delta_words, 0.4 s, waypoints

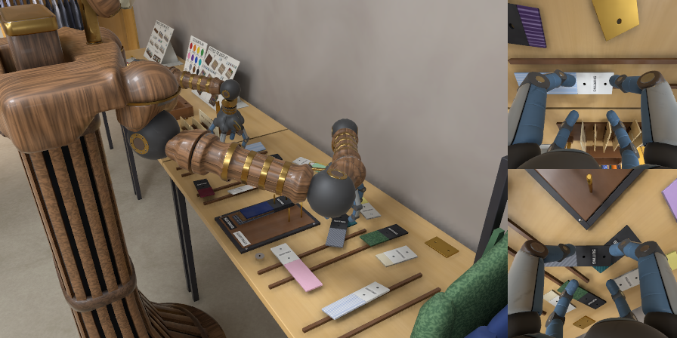R 258 860 1228, 1 100 -3, 89 0 46, 92, tips 0 -56 179, 56 0 179, 0 56 179, -56 0 179. L -151 861 1758, -12 97 23, -31 18 -93, 92, tips 0 56 179, 56 0 179, 0 -55 178, -56 1 179. Base. Camera 928, -2 49 87, 100 4 0

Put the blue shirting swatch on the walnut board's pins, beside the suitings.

R down 42 near 1 tipaway 0 open 1t500500500i500500500m500501500r500500500 L right 0 close 1t500500500i500500500m500500500r500500500 B500500500
